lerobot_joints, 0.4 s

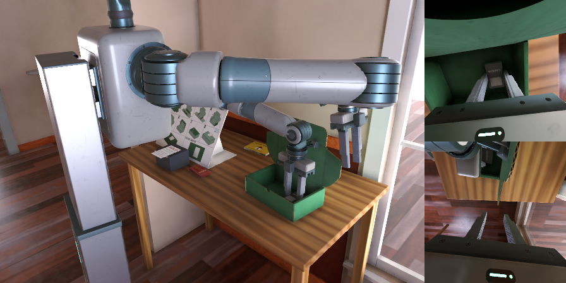R joints 89 40 -102 92 81 -87 -43, 650 -309 216, 0 -21 -98, 99 10 -2, 49. L joints 63 -7 -94 66 65 -80 82, 552 -162 33, 0 0 -100, 10 -100 0, 45. Torso joints 828. Base. Camera -199 -924 729, 44 80 -41, 86 -50 -4
{"right_j1.pos": 88.7, "right_j2.pos": 40.2, "right_j3.pos": -102.0, "right_j4.pos": 92.0, "right_j5.pos": 81.0, "right_j6.pos": -86.9, "right_j7.pos": -42.7, "right_grip.pos": 39, "left_j1.pos": 62.9, "left_j2.pos": -7.4, "left_j3.pos": -93.7, "left_j4.pos": 66.2, "left_j5.pos": 65.0, "left_j6.pos": -79.7, "left_j7.pos": 82.4, "left_grip.pos": 35, "t1.pos": 827.6, "forward.pos": 0.0, "left.pos": 0.0, "turn_left.pos": 0.0}

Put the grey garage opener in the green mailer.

{"right_j1.pos": 88.6, "right_j2.pos": 40.2, "right_j3.pos": -102.1, "right_j4.pos": 91.9, "right_j5.pos": 80.9, "right_j6.pos": -86.7, "right_j7.pos": -42.8, "right_grip.pos": 39, "left_j1.pos": 61.7, "left_j2.pos": -7.9, "left_j3.pos": -94.7, "left_j4.pos": 64.1, "left_j5.pos": 64.3, "left_j6.pos": -77.8, "left_j7.pos": 81.7, "left_grip.pos": 32, "t1.pos": 828.6, "forward.pos": 0.0, "left.pos": 0.0, "turn_left.pos": 0.0}
